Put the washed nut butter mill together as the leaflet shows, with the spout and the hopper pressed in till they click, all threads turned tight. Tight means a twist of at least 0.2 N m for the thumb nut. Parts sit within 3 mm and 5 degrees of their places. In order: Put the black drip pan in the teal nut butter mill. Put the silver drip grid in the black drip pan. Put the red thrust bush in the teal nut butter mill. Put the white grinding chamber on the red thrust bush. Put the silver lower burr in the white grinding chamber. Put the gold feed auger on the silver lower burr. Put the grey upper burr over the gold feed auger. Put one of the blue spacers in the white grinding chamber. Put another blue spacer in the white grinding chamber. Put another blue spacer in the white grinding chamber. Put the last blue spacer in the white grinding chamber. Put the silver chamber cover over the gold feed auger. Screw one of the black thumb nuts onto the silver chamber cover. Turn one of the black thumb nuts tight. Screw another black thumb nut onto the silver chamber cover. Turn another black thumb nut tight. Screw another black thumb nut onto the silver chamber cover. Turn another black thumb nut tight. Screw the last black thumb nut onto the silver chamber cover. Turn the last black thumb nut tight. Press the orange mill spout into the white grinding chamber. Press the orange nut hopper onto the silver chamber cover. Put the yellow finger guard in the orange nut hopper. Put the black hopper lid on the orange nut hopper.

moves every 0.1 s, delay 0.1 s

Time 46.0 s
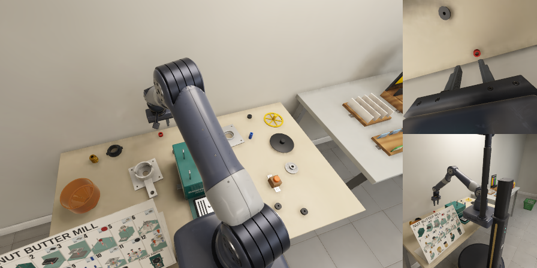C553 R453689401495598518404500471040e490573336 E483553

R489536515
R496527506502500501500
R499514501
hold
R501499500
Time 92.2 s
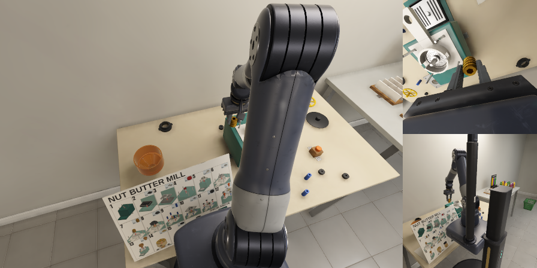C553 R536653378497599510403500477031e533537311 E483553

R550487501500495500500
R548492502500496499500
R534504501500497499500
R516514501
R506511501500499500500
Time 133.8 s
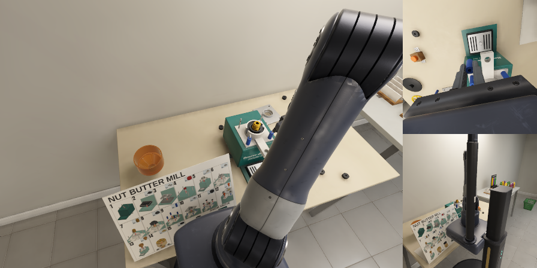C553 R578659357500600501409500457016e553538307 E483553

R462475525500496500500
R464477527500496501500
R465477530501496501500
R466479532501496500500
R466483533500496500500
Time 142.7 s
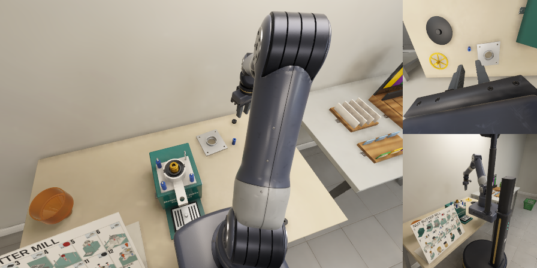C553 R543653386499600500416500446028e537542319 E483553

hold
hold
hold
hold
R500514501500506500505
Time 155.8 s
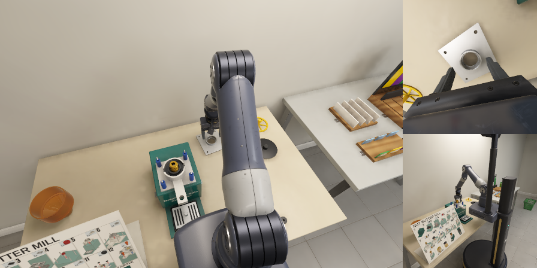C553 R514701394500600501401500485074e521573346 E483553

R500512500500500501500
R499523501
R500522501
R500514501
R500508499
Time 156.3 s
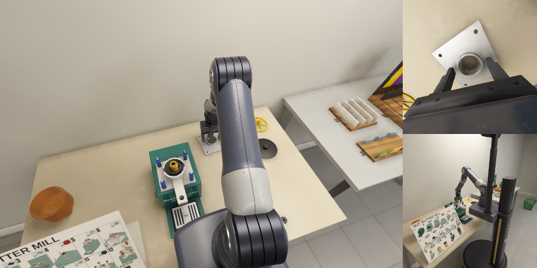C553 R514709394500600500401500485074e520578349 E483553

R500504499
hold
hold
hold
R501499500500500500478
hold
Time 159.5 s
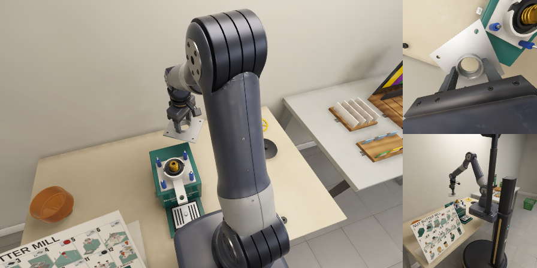C553 R483652369500600501450501413057e511539312 E483553

R489487473499482501500
R491489473500482501500
R493490472500482500500
R493493470500482500500
R494497471500482500500
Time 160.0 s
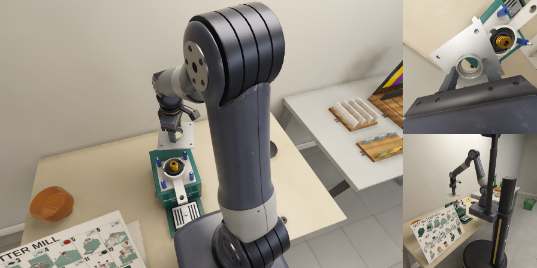C553 R478647355499600501484500401057e511534300 E483553

R497506474500485500500
R499514480500489500500
R500511489499494500500
R500503497
R501499500500500500500
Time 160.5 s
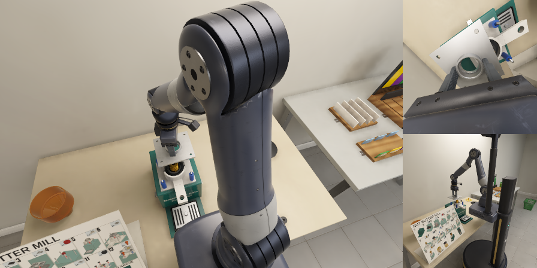C553 R476651344499600500505500400057e511532296 E483553

hold
R501498497
R501498486500500501500
R501498474
R502500470
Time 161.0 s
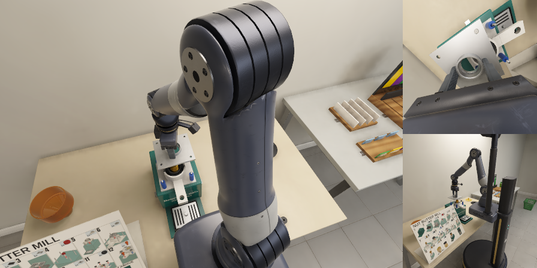C553 R476651340499600500505500400057e511532294 E483553

R502503475500500501500
R501508485
R501511493
R501510498
R501509500
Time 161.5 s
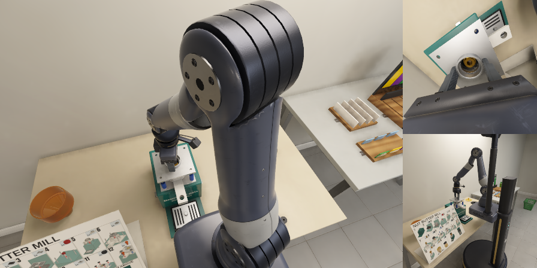C553 R476655331498600500505500400057e512530290 E483553

R501508500
R500507500
R501503500
R501500500
hold
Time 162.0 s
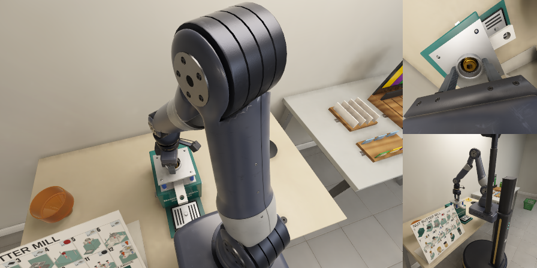C553 R477659331498600500505500400057e509532293 E483553

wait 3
R501499500
hold
hold
R501499500
hold
R501500500
R501505500
R502509499
R502506499
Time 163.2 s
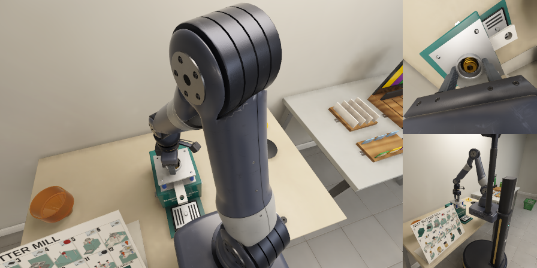C553 R477661332498600500505500400057e508532294 E483553

R501501500
hold
hold
R501501499500500500511
hold
hold
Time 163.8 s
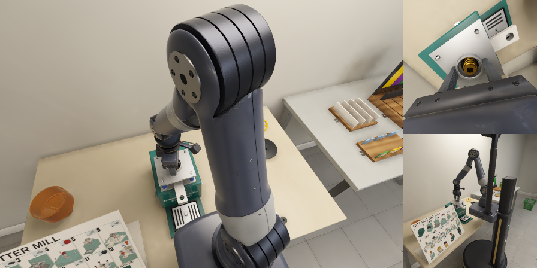C553 R477662332498600500505500400063e507533296 E483553

hold
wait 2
R501487500
R503476502
R511473513500501500500
R520478525
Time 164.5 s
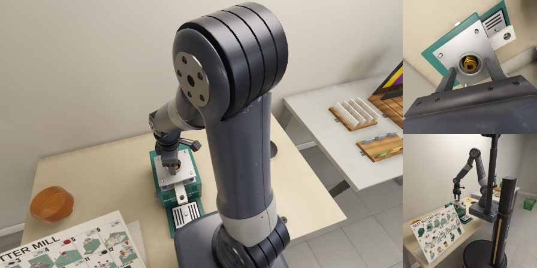C553 R477657332498600500505500400068e510531292 E483553

R527490535500502500500
R530504540500502500473
R533512543500502499500
R533516543500502499500
R532518542501503500500
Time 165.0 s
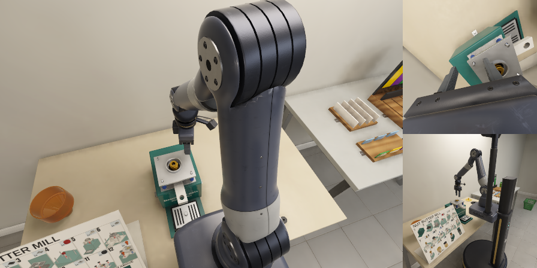C553 R491654351498600500501500400056e516533300 E483553

R531519541501503500500
R531519540500502499500
R531520541500502499500
R530521540501502499500
R531522540501502499500
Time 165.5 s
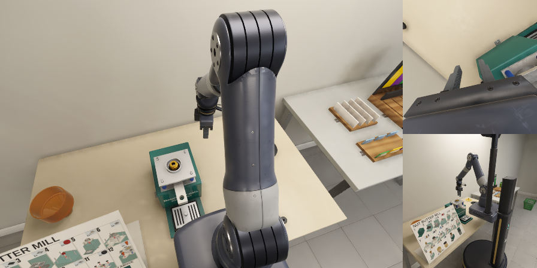C553 R507664373498600499497499400041e520542319 E483553

R531521540501502500500
R530521540501502500500
R530521539500502499500
R529522539500502499500
R530523540501503500500
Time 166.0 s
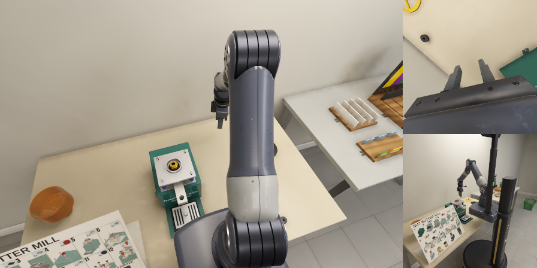C553 R524676396499600500493499400041e527558337 E483553

R529522538501503500500
R530524538
R529526538501502499500
R527527536
R525529533501502500500
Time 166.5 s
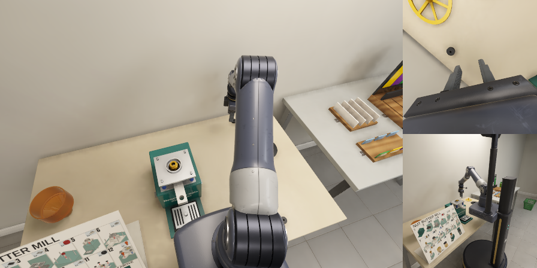C553 R540690417499600500489500401041e536580350 E483553

R517529522
R508526510
R501514503
hold
R499499500
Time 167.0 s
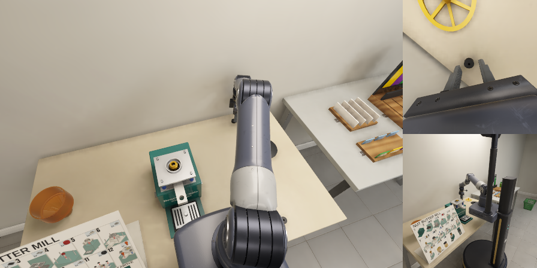C553 R547704428499600500487500401041e540601356 E483553

hold
hold
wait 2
R499498499
hold
hold
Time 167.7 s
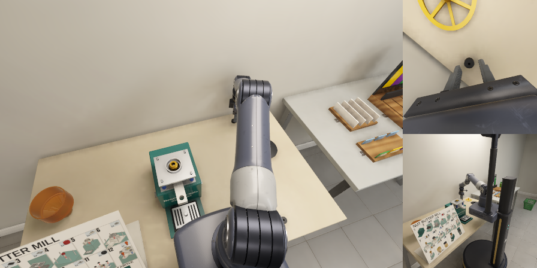C553 R547704428499600500487500401041e540600356 E483553

hold
R500498499500507500500
R499498500500513500500
R499499501500515500500
R499500500500516500500
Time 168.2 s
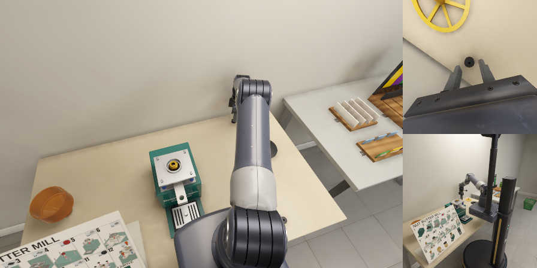C553 R547703428499600500475500403041e540600356 E483553

R499500500500517500500
R499501500500518500500
R499502500500517500500
R499504500500516500500
R499510500500513500500
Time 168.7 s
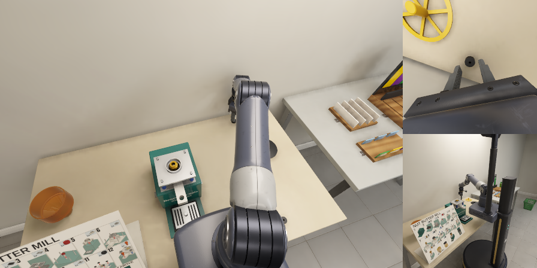C553 R546704429499600500445500416041e540602356 E483553

R499516500500509500500
R500516499
R500512499
R500506499
R500503499
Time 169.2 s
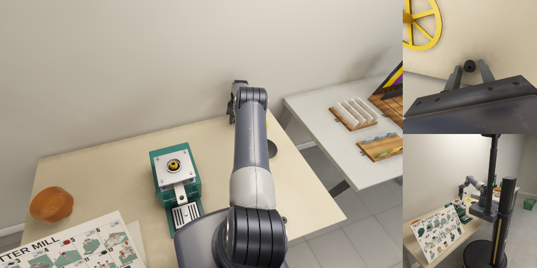C553 R546711429499600500436500423041e540608357 E483553

hold
hold
R500499499500500500480
hold
hold
hold
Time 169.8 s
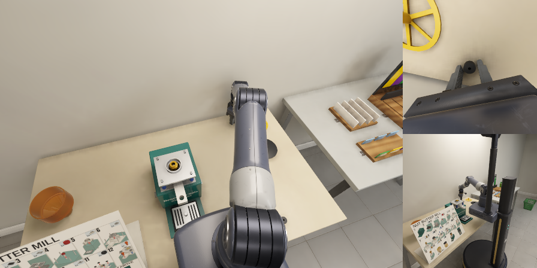C553 R546712429499600500436499423031e540609357 E483553

hold
hold
R500499500500500500495
hold
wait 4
R499484496500499500500
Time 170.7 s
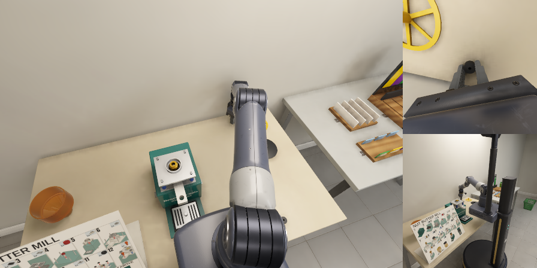C553 R546712429499600500436499423025e540609357 E483553

R496469492500497500500
R490460484500493500500
R485459474500490500500
R482460469500488500500
R480461466499486500500
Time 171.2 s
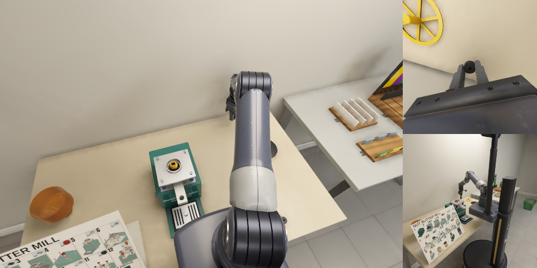C553 R542697422500600500444500417025e537589353 E483553

R479463465499485500500
R480464465500486501500
R479465464500486501500
R479466464499486500500
R479465464499485500500
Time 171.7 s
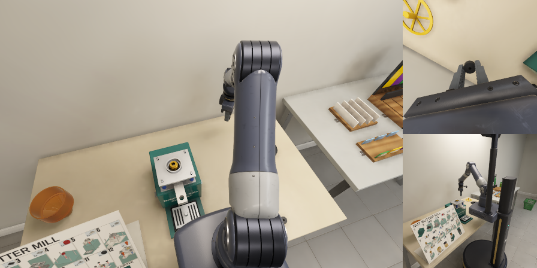C553 R531677404499600501468500405025e531562340 E483553

R479464464500485500500
R479464464500485500500
R480467466499486500500
R483471471499488501500
R487477477499491501500
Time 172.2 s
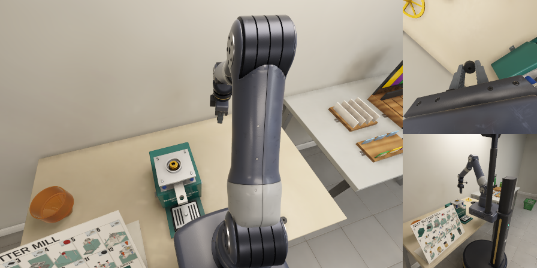C553 R520658385500600501495501400025e526544321 E483553

R493488487499495500500
R498496496500498500500
hold
hold
hold
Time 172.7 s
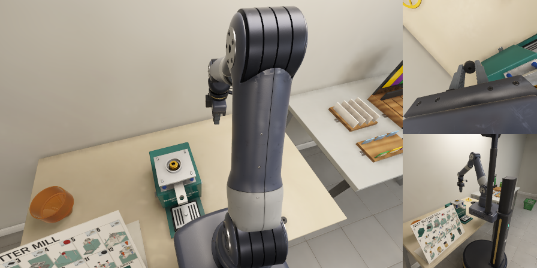C553 R516652378499600500504500400025e525539315 E483553

R500499499
B498503500
B493512500
B486525500
B479538500
B474546500
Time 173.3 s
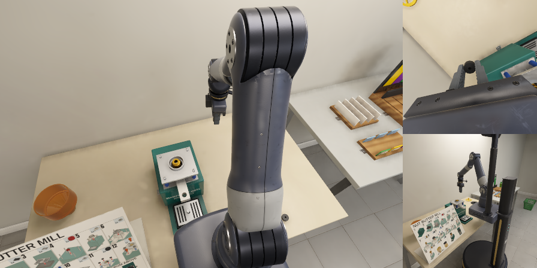C553 R516652378499600500504500400025e524539314 E483553

B472550500
B473548500
B474545500
B478538500
B485527500
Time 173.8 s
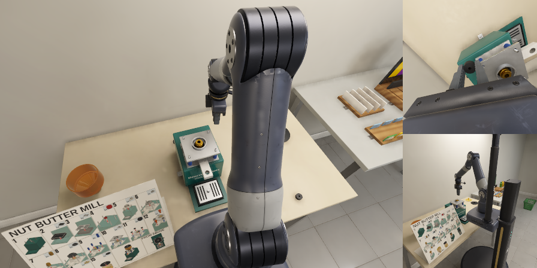C553 R516652378499600500504500400025e525539315 E483553

B493514500
hold
hold
hold
hold
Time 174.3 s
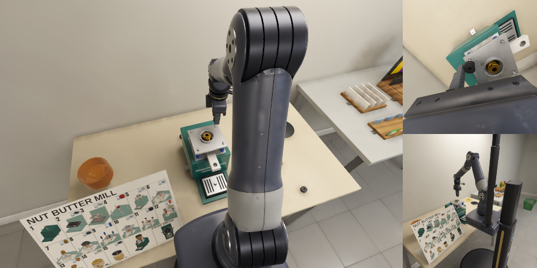C553 R516652378499600500504500400025e525539314 E483553

hold
hold
hold
R500504499
R500508499
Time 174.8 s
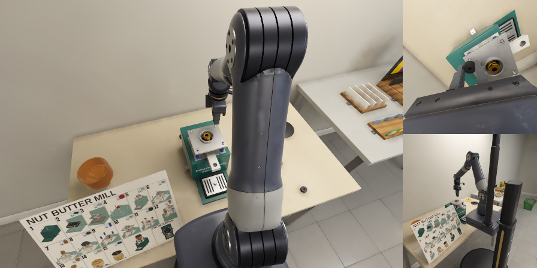C553 R516652378499600500504500400025e525539314 E483553

R500506499
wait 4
R501500500
hold
R501500499
hold
hold
hold
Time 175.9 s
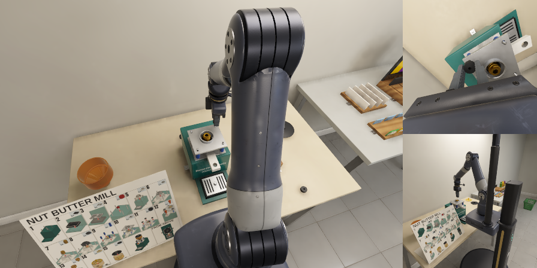C553 R516655378499600500504500400025e525540316 E483553

R499504501500499500500
R498509501
R499510501
R500509500
R501507499
R500505499
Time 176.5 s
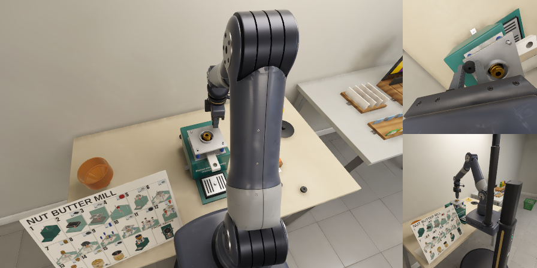C553 R515659379499600500505500400025e524542319 E483553

hold
R501501500
hold
hold
R500501500501522500500
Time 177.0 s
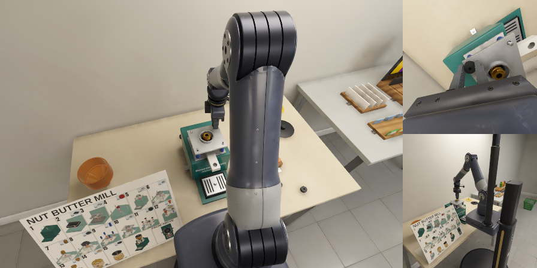C553 R515660379499600500505500400025e524542319 E483553

R500501500501545500500
R500501500500553500500
R500501500500554500500
R500501500500554500500
R500501500500554500500
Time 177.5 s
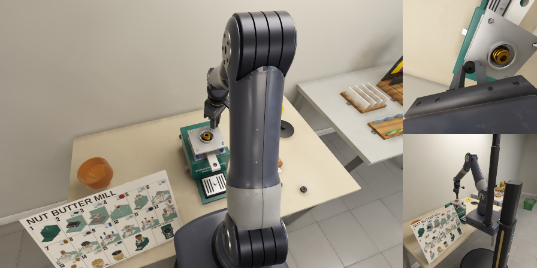C553 R515660379499600500438500422025e524542319 E483553

R500501500500554500500
R501501500500554500500
R501501500500554500500
R501501500500554500500
R500501500500554500500
